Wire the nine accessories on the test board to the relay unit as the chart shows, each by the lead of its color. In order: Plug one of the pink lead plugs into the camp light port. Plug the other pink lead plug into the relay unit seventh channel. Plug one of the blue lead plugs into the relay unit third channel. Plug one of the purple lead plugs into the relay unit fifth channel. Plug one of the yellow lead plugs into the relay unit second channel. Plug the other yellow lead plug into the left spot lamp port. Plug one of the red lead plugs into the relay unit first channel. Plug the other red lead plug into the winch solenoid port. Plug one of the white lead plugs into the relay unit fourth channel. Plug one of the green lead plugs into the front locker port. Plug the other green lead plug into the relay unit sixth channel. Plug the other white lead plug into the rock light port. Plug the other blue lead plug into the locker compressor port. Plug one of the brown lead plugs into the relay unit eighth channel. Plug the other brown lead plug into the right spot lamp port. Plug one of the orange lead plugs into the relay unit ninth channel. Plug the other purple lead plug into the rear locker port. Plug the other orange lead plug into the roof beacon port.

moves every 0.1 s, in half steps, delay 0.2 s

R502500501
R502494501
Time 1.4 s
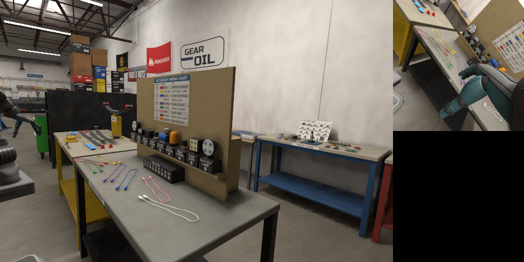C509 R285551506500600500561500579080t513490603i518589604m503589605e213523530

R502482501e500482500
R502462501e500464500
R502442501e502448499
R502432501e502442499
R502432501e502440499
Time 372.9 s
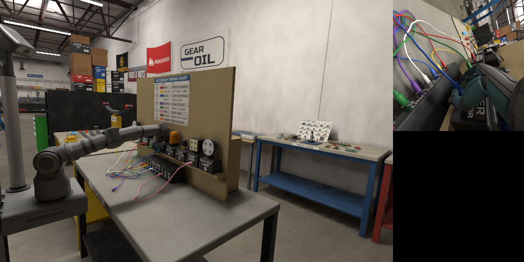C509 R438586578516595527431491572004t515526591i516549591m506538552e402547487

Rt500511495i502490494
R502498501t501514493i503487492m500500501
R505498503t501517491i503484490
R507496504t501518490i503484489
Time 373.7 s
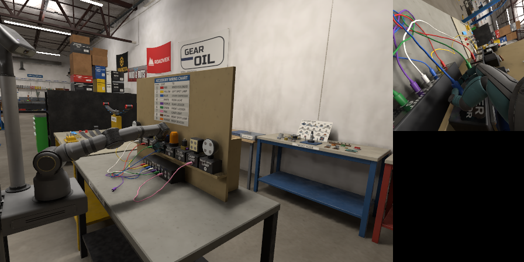C509 R438586578516595527431491572003t517528590i516548591m506538553e402548488

R519498507
R519500507
R519500507
hold
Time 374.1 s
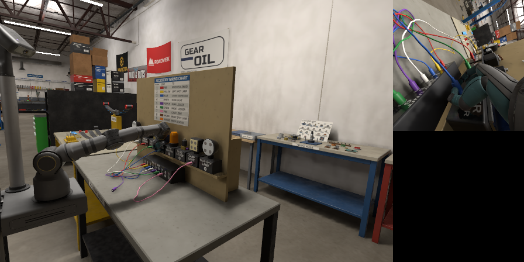C509 R439586579515595527431491572003t518528590i516548591m506538553e401550491

hold
R511502503
hold
hold
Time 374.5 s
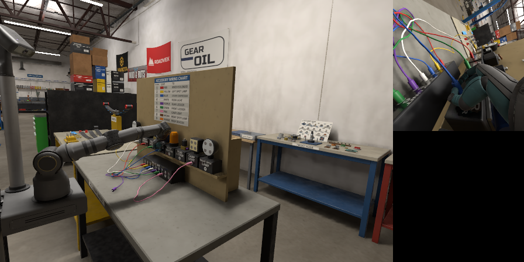C509 R440585579515595527431491572003t518528589i516548591m506538553e400551493

R506502500
R503502497t499513494i502487493
Rt500505498i501495498
Rt500499500i501500500
Ri500501500
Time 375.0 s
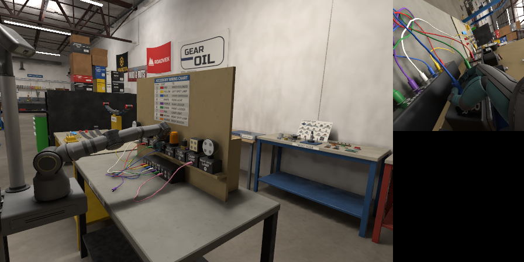C509 R440585579516595527431491572003t518528590i516549591m506538553e401551492

R504502499t500498500i500501500
Rt500498500i500501500
Rt499494500i499506499m500500501
Rt497493501i498508499m500500502
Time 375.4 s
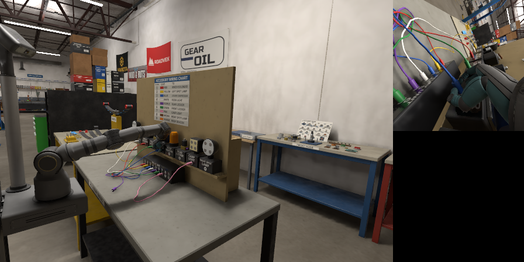C509 R440586579516595527431491572006t518526590i516551592m506538553e401550491

Rt497496501i498508500m500499505
Ri498503500m499499509
Rt498501500i499500500m499499509
Ri500499500m499501507
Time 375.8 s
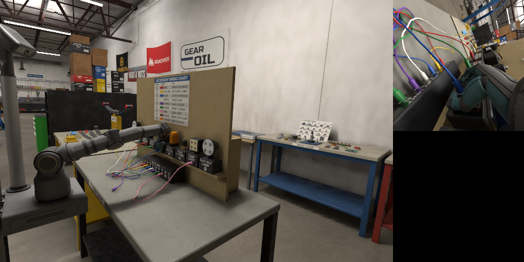C509 R440586579516595527431491572016t516520590i514559591m506537556e401550491

Rm500500504
Rm501500500
hold
Rm500500498
hold
R499496498m500500498
